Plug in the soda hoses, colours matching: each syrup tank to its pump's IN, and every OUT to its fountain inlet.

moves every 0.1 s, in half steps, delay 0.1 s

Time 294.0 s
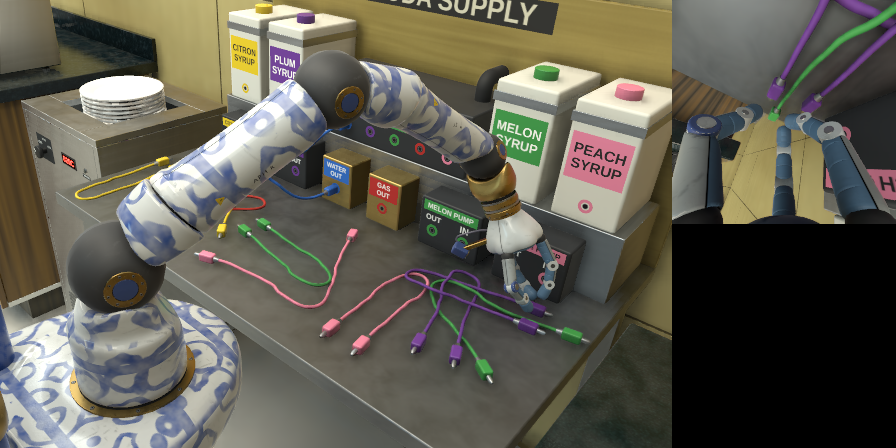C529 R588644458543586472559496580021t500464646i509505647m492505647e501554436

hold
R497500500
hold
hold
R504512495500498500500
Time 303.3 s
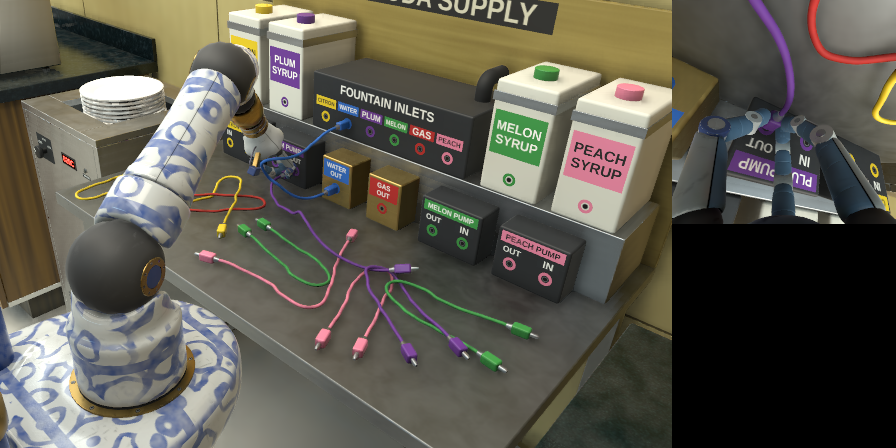C529 R474647576532585543423496564008t500474646i503502646m494502649e461562475

R521500518
R521502518
R521502518
R518498513
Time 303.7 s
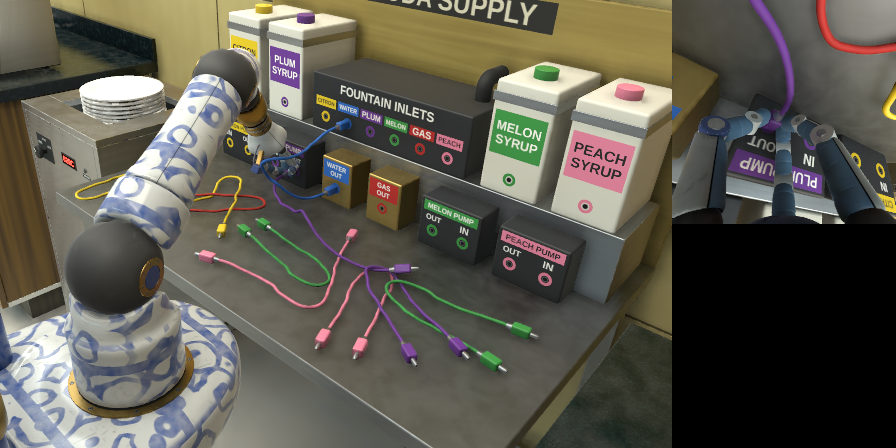C529 R476647578531585542423496564008t500475645i504502646m495502648e462565476

hold
R510498507
R503498500
R503498500i466481467
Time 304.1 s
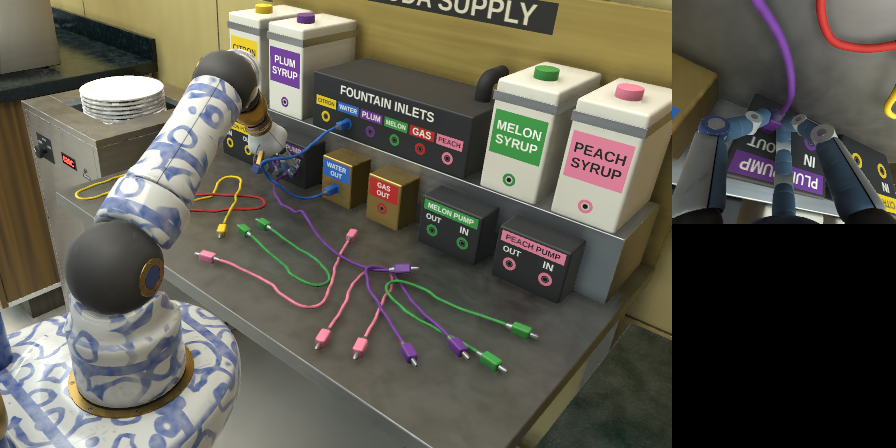C529 R476647578532585542424496565008t500475645i504502647m495502648e461565476

hold
hold
R496498492
R488498483
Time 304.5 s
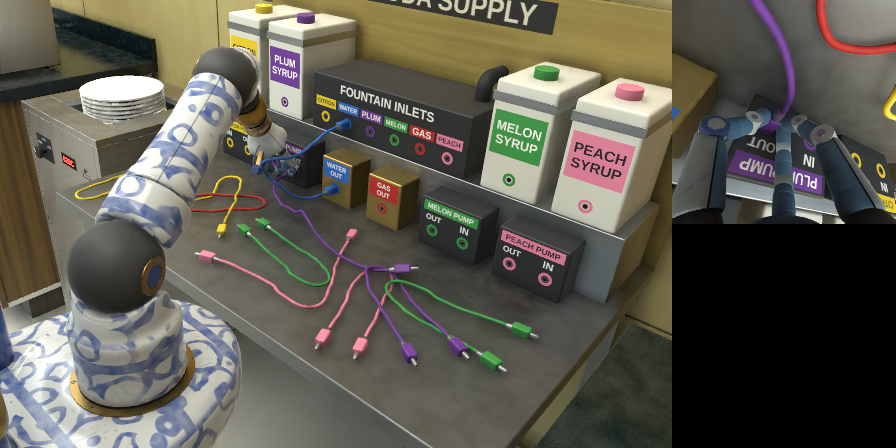C529 R475647578532585543423496564008t500475645i504502647m495502649e461564476

R482498477
R477498473e500480490
R479496475
R486500482
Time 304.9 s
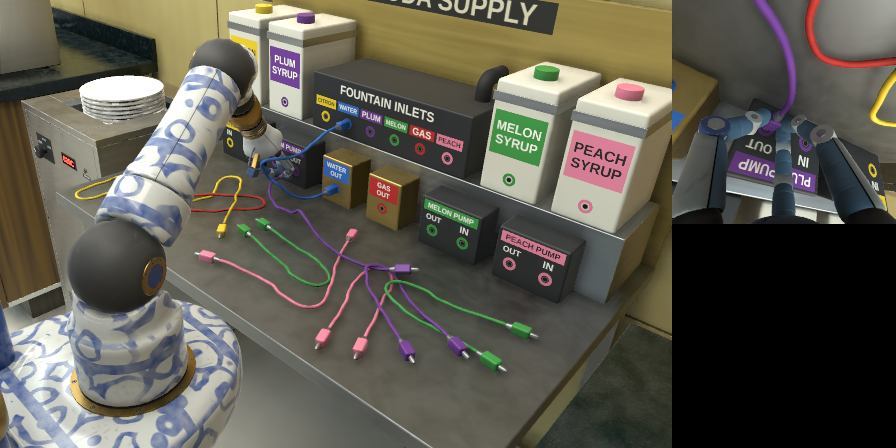C529 R473647574532584543423496564008t500475645i503502646m494502649e461560474

R489506484497502500500
R494510485497504500500
R498514486498506503500
R498514486
